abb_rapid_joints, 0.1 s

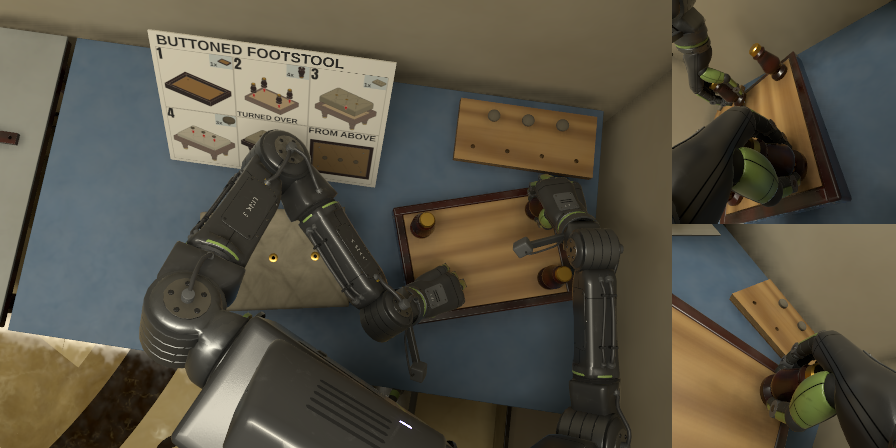R joints 36 30 -40 90 46 -62 -7, 544 -138 75, 5 -2 -100, 76 65 2, 28, tips 16 25 124, 21 67 125, 4 70 125, -12 64 122, -27 66 110. L joints 57 14 -105 123 11 -85 77, 293 -70 73, 9 3 -100, -80 60 -6, 26, tips 15 -26 124, 20 -66 125, 4 -68 125, -12 -62 122, -27 -64 109. Torso joints 452. Base. Camera 129 47 1236, 15 10 -98, 55 -83 0
T_ROB_R: MoveAbsJ [35.6,30.1,-40.4,90.0,46.0,-62.0,-7.0], vmax, fine, tool0;
T_ROB_R: g_MoveTo 28.1;
T_ROB_R: Set_thumb [15.5,25.3,123.7];
T_ROB_R: Set_index [21.2,66.8,124.8];
T_ROB_R: Set_middle [4.1,70.0,124.7];
T_ROB_R: Set_ring [-12.1,63.9,121.9];
T_ROB_R: Set_little [-27.1,66.1,109.5];
T_ROB_L: MoveAbsJ [57.0,13.7,-105.0,122.6,10.6,-84.6,76.9], vmax, fine, tool0;
T_ROB_L: g_MoveTo 25.9;
T_ROB_L: Set_thumb [15.1,-26.4,124.0];
T_ROB_L: Set_index [20.0,-66.2,124.9];
T_ROB_L: Set_middle [3.7,-68.3,125.4];
T_ROB_L: Set_ring [-12.0,-61.5,122.0];
T_ROB_L: Set_little [-27.5,-64.2,109.4];
Set_torso [452.4];
Set_base [0.0,0.0,0.0];

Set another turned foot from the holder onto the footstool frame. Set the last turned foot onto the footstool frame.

T_ROB_R: MoveAbsJ [35.4,30.0,-40.4,89.8,45.9,-61.6,-7.1], vmax, fine, tool0;
T_ROB_R: g_MoveTo 13.4;
T_ROB_R: Set_thumb [16.8,43.9,118.5];
T_ROB_R: Set_index [20.4,55.4,121.2];
T_ROB_R: Set_middle [4.7,60.6,121.3];
T_ROB_R: Set_ring [-12.1,63.7,122.0];
T_ROB_R: Set_little [-27.5,67.0,109.5];
T_ROB_L: MoveAbsJ [56.8,13.8,-105.2,122.3,10.2,-84.2,76.9], vmax, fine, tool0;
T_ROB_L: g_MoveTo 11.0;
T_ROB_L: Set_thumb [16.8,-45.7,118.6];
T_ROB_L: Set_index [19.5,-54.2,121.3];
T_ROB_L: Set_middle [4.1,-60.0,122.5];
T_ROB_L: Set_ring [-12.1,-62.0,122.0];
Set_base [0.0,-0.1,0.0];
